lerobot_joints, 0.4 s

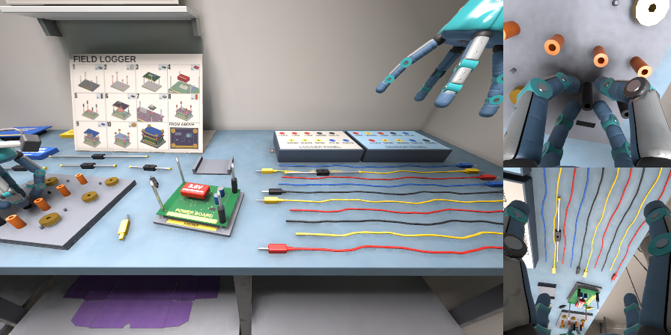R joints 80 72 -74 98 -73 81 75, 467 -302 206, -4 18 -98, -83 54 13, 126, tips 0 -73 123, 72 0 123, 0 72 123, -72 0 123. L joints 71 84 -98 105 -90 57 -90, 395 443 42, -1 0 -100, -58 -81 0, 24, tips 0 19 123, 19 0 123, 0 -19 124, -19 0 123. Torso joints 506. Base. Head 0 34. Camera 165 0 268, 82 0 -57, 0 -100 0
{"right_j1.pos": 79.8, "right_j2.pos": 72.2, "right_j3.pos": -74.2, "right_j4.pos": 98.3, "right_j5.pos": -73.2, "right_j6.pos": 80.5, "right_j7.pos": 75.3, "right_grip.pos": 100, "right_thumb_x.pos": 0.0, "right_thumb_y.pos": -72.6, "right_thumb_z.pos": 123.2, "right_index_x.pos": 72.4, "right_index_y.pos": 0.0, "right_index_z.pos": 123.3, "right_middle_x.pos": 0.0, "right_middle_y.pos": 72.4, "right_middle_z.pos": 123.3, "right_ring_x.pos": -72.4, "right_ring_y.pos": 0.0, "right_ring_z.pos": 123.3, "left_j1.pos": 70.5, "left_j2.pos": 83.7, "left_j3.pos": -97.7, "left_j4.pos": 105.0, "left_j5.pos": -90.1, "left_j6.pos": 56.8, "left_j7.pos": -90.5, "left_grip.pos": 19, "left_thumb_x.pos": 0.0, "left_thumb_y.pos": 18.7, "left_thumb_z.pos": 123.3, "left_index_x.pos": 18.7, "left_index_y.pos": 0.0, "left_index_z.pos": 123.3, "left_middle_x.pos": 0.0, "left_middle_y.pos": -18.7, "left_middle_z.pos": 123.7, "left_ring_x.pos": -18.7, "left_ring_y.pos": 0.0, "left_ring_z.pos": 123.4, "t1.pos": 506.5, "forward.pos": 0.0, "left.pos": 0.0, "turn_left.pos": 0.0, "pan.pos": 0.1, "tilt.pos": 34.4}

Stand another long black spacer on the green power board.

{"right_j1.pos": 79.8, "right_j2.pos": 72.2, "right_j3.pos": -74.2, "right_j4.pos": 98.3, "right_j5.pos": -73.2, "right_j6.pos": 80.5, "right_j7.pos": 75.2, "right_grip.pos": 100, "right_thumb_x.pos": 0.0, "right_thumb_y.pos": -72.5, "right_thumb_z.pos": 123.2, "right_index_x.pos": 72.3, "right_index_y.pos": 0.0, "right_index_z.pos": 123.3, "right_middle_x.pos": 0.0, "right_middle_y.pos": 72.3, "right_middle_z.pos": 123.3, "right_ring_x.pos": -72.3, "right_ring_y.pos": 0.0, "right_ring_z.pos": 123.3, "left_j1.pos": 70.5, "left_j2.pos": 83.7, "left_j3.pos": -97.7, "left_j4.pos": 105.1, "left_j5.pos": -90.2, "left_j6.pos": 56.7, "left_j7.pos": -90.4, "left_grip.pos": 9, "left_thumb_x.pos": 0.0, "left_thumb_y.pos": 13.7, "left_thumb_z.pos": 123.3, "left_index_x.pos": 13.7, "left_index_y.pos": 0.0, "left_index_z.pos": 123.3, "left_middle_x.pos": 0.0, "left_middle_y.pos": -11.2, "left_middle_z.pos": 123.8, "left_ring_x.pos": -12.7, "left_ring_y.pos": 0.0, "left_ring_z.pos": 123.4, "t1.pos": 506.5, "forward.pos": 0.0, "left.pos": 0.0, "turn_left.pos": 0.0, "pan.pos": 0.2, "tilt.pos": 34.4}
